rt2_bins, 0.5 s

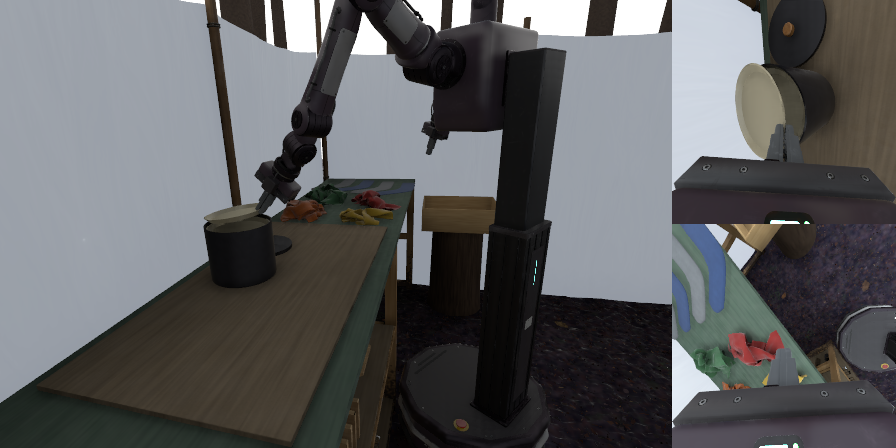R 438 -296 1065, 31 0 -95, -95 -1 -31, 0. L 305 620 1020, 58 27 -77, -70 -33 -64, 2. Base. Camera -555 1063 1266, 74 -60 -30, -64 -77 -4

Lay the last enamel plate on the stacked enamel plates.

0 128 128 128 128 128 128 255 128 128 108 129 128 127 255 128 128 128
